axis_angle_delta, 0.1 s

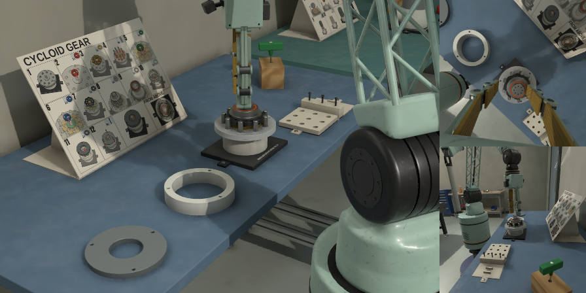R -102 -561 163, 0 0 -100, -53 -85 0, 84. Base. Camera 691 471 653, -52 -73 -44, -81 58 -2

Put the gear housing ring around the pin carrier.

position: 4.7 2.6 -0.2; gripper: 12.4
base: 0.0 0.0 0.0
